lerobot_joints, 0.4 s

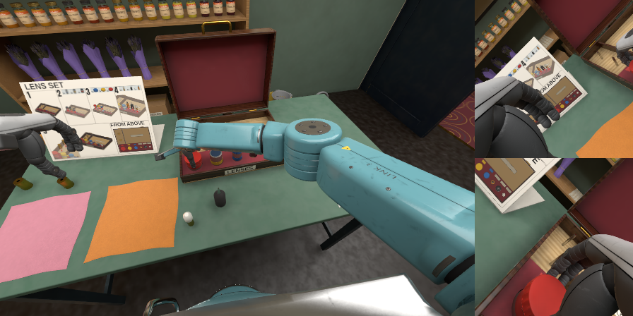R joints 77 -7 -95 57 -139 61 -109, 568 92 84, 1 1 -100, 99 14 1, 52, tips 15 11 125, 22 77 125, 4 78 125. L joints 99 80 -82 134 -111 77 -124, 415 308 293, 0 0 -100, -100 1 0, 56, tips 15 -11 125, 21 -82 125, 4 -82 125. Torso joints 373. Base. Head -8 50. Camera 124 -11 585, 64 -9 -77, -14 -99 0
{"right_j1.pos": 77.0, "right_j2.pos": -7.1, "right_j3.pos": -95.0, "right_j4.pos": 56.8, "right_j5.pos": -139.1, "right_j6.pos": 61.4, "right_j7.pos": -108.9, "right_grip.pos": 54, "right_thumb_x.pos": 15.0, "right_thumb_y.pos": 11.1, "right_thumb_z.pos": 124.5, "right_index_x.pos": 22.2, "right_index_y.pos": 77.4, "right_index_z.pos": 125.3, "right_middle_x.pos": 4.0, "right_middle_y.pos": 78.3, "right_middle_z.pos": 125.1, "left_j1.pos": 99.1, "left_j2.pos": 79.8, "left_j3.pos": -82.1, "left_j4.pos": 134.2, "left_j5.pos": -111.2, "left_j6.pos": 76.7, "left_j7.pos": -124.1, "left_grip.pos": 58, "left_thumb_x.pos": 15.2, "left_thumb_y.pos": -11.0, "left_thumb_z.pos": 124.6, "left_index_x.pos": 20.9, "left_index_y.pos": -81.8, "left_index_z.pos": 125.3, "left_middle_x.pos": 4.4, "left_middle_y.pos": -81.9, "left_middle_z.pos": 124.8, "t1.pos": 373.4, "forward.pos": 0.0, "left.pos": 0.0, "turn_left.pos": 0.0, "pan.pos": -8.1, "tilt.pos": 49.9}

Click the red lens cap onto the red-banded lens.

{"right_j1.pos": 76.9, "right_j2.pos": -7.2, "right_j3.pos": -95.0, "right_j4.pos": 56.5, "right_j5.pos": -138.7, "right_j6.pos": 61.4, "right_j7.pos": -109.2, "right_grip.pos": 56, "right_thumb_x.pos": 15.0, "right_thumb_y.pos": 9.9, "right_thumb_z.pos": 124.5, "right_index_x.pos": 22.2, "right_index_y.pos": 78.4, "right_index_z.pos": 125.3, "right_middle_x.pos": 3.9, "right_middle_y.pos": 79.3, "right_middle_z.pos": 125.0, "left_j1.pos": 99.1, "left_j2.pos": 79.8, "left_j3.pos": -82.1, "left_j4.pos": 134.2, "left_j5.pos": -111.3, "left_j6.pos": 76.7, "left_j7.pos": -124.1, "left_grip.pos": 59, "left_thumb_x.pos": 15.1, "left_thumb_y.pos": -11.2, "left_thumb_z.pos": 123.8, "left_index_x.pos": 20.9, "left_index_y.pos": -82.0, "left_index_z.pos": 125.3, "left_middle_x.pos": 4.4, "left_middle_y.pos": -81.8, "left_middle_z.pos": 124.8, "t1.pos": 373.4, "forward.pos": 0.0, "left.pos": 0.0, "turn_left.pos": 0.0, "pan.pos": -8.0, "tilt.pos": 49.9}
